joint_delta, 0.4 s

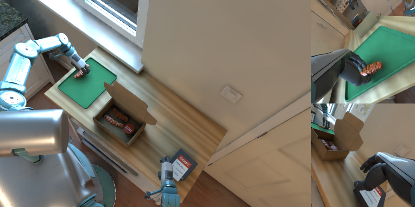R joints 42 79 -74 120 -114 12 -172, 389 -242 143, 15 30 -94, 76 58 30, 40, tips 15 19 124, 21 74 125, 4 74 125. L joints 58 58 -94 41 -29 63 62, 422 481 25, 6 -4 -100, -32 95 -5, 27, tips 15 -26 124, 22 -68 125, 4 -67 125. Torso joints 454. Base. Camera 111 -280 1318, 36 23 -90, 75 -65 13

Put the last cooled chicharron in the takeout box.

R500500500500500500500501t500500500i500500500m500500500 L542554492589470487549485t501493499i499506499m500502499 B500500500
